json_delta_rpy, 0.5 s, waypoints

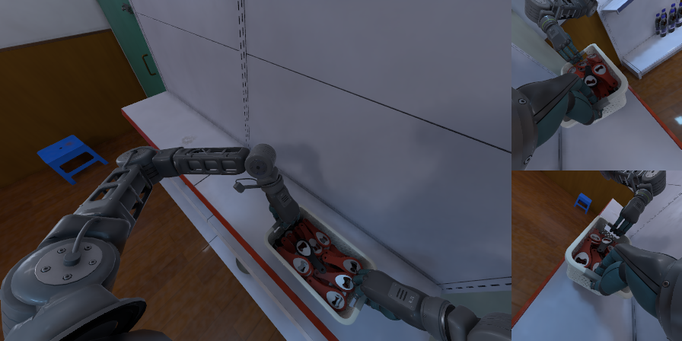R 407 -120 957, 0 1 -100, 0 100 1, 0, tips 15 41 124, 21 53 126, 5 51 124, -12 55 121. L 408 147 955, 0 1 -100, 0 100 1, 0, tips 15 -43 123, 20 -53 124, 2 -47 124, -12 -55 120. Base. Head 46 52. Camera 212 54 1480, 43 44 -79, 72 -70 0

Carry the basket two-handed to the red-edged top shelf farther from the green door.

{"right": {"position": {"x": 66.6, "y": 1.3, "z": -22.4}, "rotation": {"roll": 0.0, "pitch": -0.1, "yaw": 0.0}, "thumb": {"thumb_x": 5.8, "thumb_y": 36.0, "thumb_z": -20.0}, "index": {"index_x": -3.1, "index_y": -29.8, "index_z": -16.9}, "middle": {"middle_x": 0.3, "middle_y": -3.7, "middle_z": -1.6}, "ring": {"ring_x": 0.6, "ring_y": -5.0, "ring_z": -2.1}}, "left": {"position": {"x": 66.6, "y": 1.2, "z": -22.9}, "rotation": {"roll": -0.1, "pitch": -0.2, "yaw": 0.2}, "thumb": {"thumb_x": 4.8, "thumb_y": -34.0, "thumb_z": -19.9}, "index": {"index_x": -1.1, "index_y": 22.2, "index_z": -11.3}, "middle": {"middle_x": 2.9, "middle_y": 9.7, "middle_z": -5.6}, "ring": {"ring_x": 0.9, "ring_y": 5.0, "ring_z": -2.1}}, "head": {"pan": -0.1, "tilt": 0.0}}
